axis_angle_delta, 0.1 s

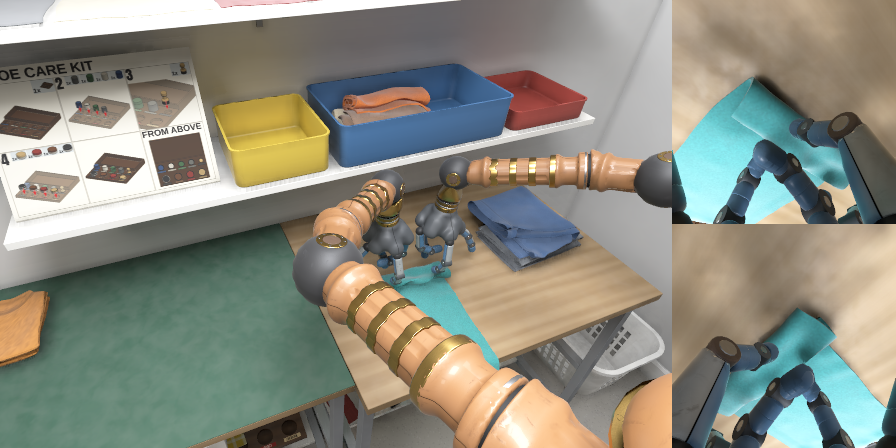R 823 -48 66, 0 11 -99, -100 3 0, 39, tips 0 -22 179, 139 0 161, 0 37 179, 22 0 137. L 825 80 66, 0 -10 -99, 100 -3 0, 39, tips 0 22 179, 140 0 161, 0 -37 179, 23 0 138. Base. Camera 85 512 920, 72 -27 -64, -35 -94 1

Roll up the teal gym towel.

right position: -2.6 -0.1 0.5; rotation: -0.94 -0.33 0.00 0.5; gripper: 3.9; thumb: 0.0 0.1 -0.1; index: 0.1 0.0 -0.1; middle: 0.0 0.0 0.0; ring: 0.0 0.0 0.0
left position: -2.4 1.1 0.5; rotation: 0.97 -0.23 -0.01 0.7; gripper: 3.9; index: 0.0 0.0 0.0; middle: 0.0 0.0 0.0; ring: 0.0 0.0 0.0
base: 0.0 0.0 0.0
